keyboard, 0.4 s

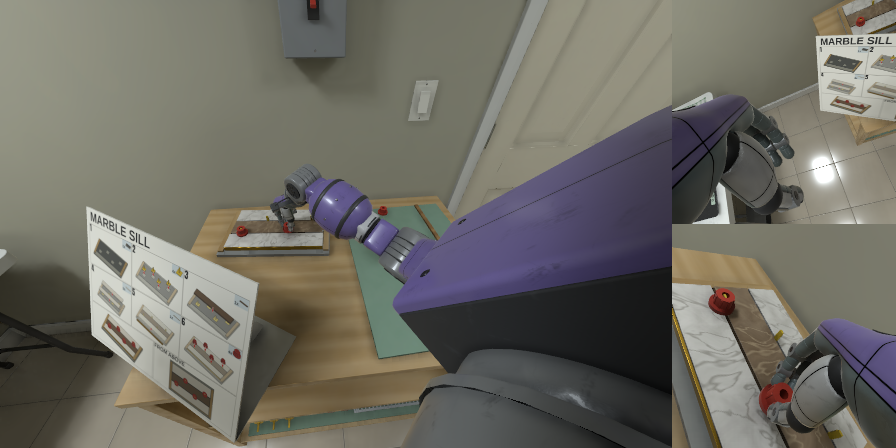R -151 477 539, 1 100 0, -62 1 79, 15, tips 15 31 124, 24 62 125, 6 62 125, -10 43 56. L -557 32 17, 14 91 -40, 30 -42 -85, 30, tips 15 -24 125, 23 -69 125, 6 -69 125, -10 -40 66. Base. Head -49 41. Camera 535, 0 66 75, 100 0 0

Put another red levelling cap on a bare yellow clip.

R> f1 w1 e49 x15 thumb 0 -2 1 index -1 1 1 middle 1 2 1 L> x1
